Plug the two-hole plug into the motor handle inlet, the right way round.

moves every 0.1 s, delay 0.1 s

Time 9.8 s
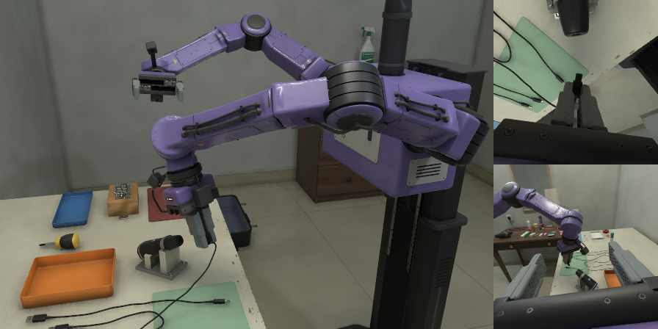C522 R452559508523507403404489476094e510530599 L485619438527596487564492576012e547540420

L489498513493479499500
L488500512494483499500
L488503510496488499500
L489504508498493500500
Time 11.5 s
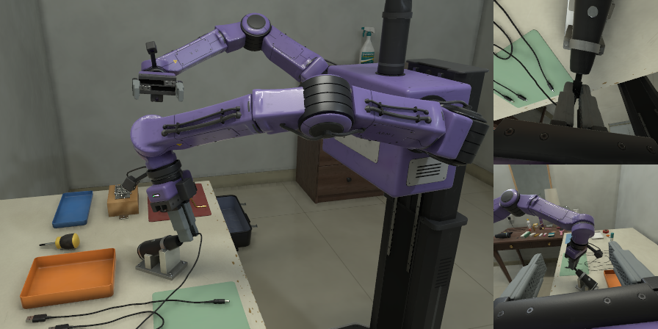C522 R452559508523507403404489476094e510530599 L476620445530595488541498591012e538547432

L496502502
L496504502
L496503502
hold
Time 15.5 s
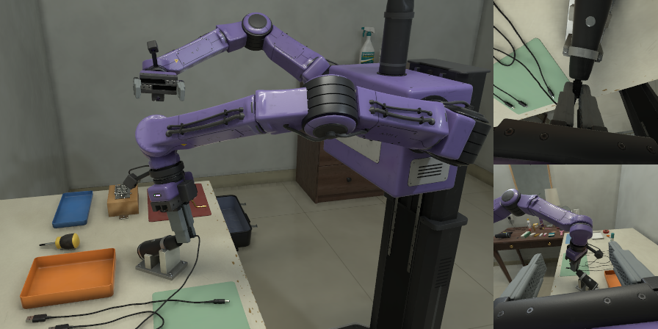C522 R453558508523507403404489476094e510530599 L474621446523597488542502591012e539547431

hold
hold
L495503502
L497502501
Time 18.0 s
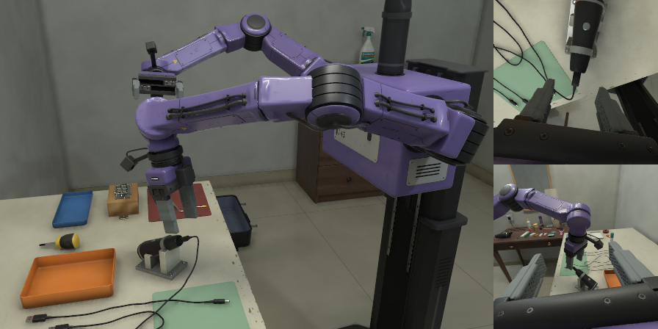C522 R452559509523507403404489476094e510530599 L472612447516598491542502591062e542541428

L508470497510500520500
L508471498510500520511
L507474498509500518500
L507478499508500515511
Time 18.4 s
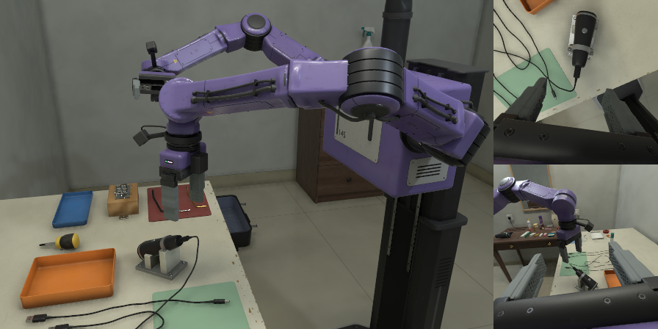C522 R452559508524507403404489476094e510530599 L474602446494600501541502591083e554533414

L505484499506500511500
L504489499504500507500
hold
hold
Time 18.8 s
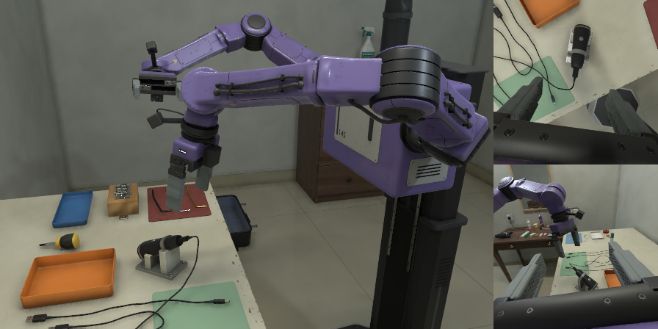C522 R452559508524507403404489476094e510530599 L476596445479598508541502591094e562532405

L500499500
hold
hold
hold
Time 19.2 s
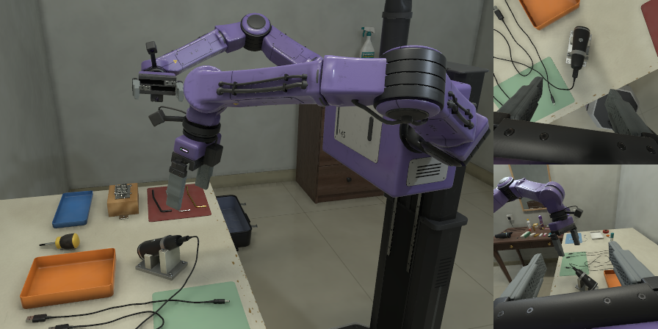C522 R452559508523507403404489476094e510530599 L476596445478597508541502591094e563532405

hold
hold
hold
hold
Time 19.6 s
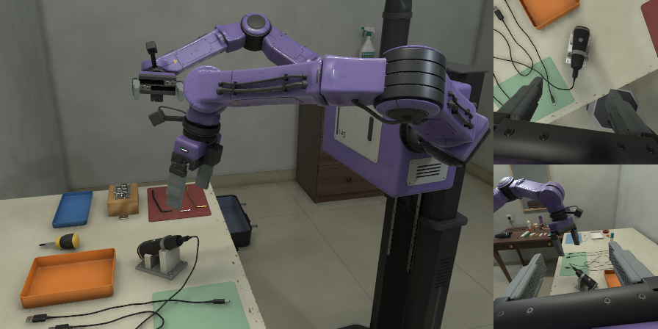C522 R452559508523507403404489476094e510530599 L476596445478597508541502591094e563532405

done
